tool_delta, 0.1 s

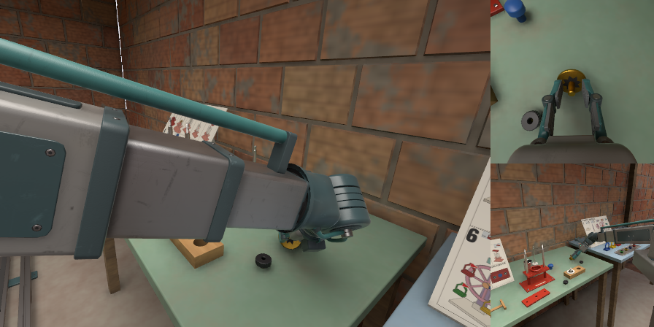R 125 316 476, -8 71 70, 99 0 11, 34. Base. Camera 353, 2 30 95, 100 -5 0

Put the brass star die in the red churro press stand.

R500500500500500500466 B500500500
